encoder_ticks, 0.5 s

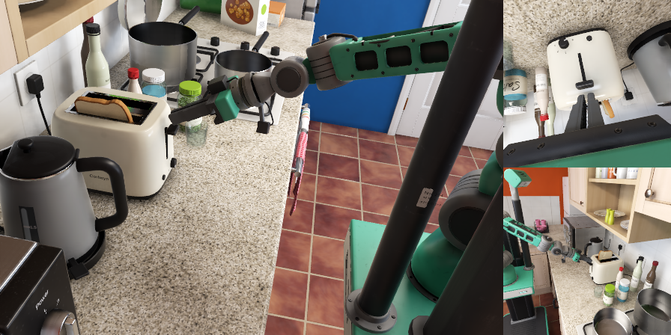R joints -62 -9 32 100 -24 0 -15, 217 590 179, 0 87 -50, -100 0 0, 6. Torso joints 513. Camera -588 344 661, 81 7 -58, 16 -98 10
1341,1941,2412,3187,1776,2053,1879,6,513

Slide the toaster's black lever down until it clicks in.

1340,1948,2419,3188,1777,2039,1875,8,513
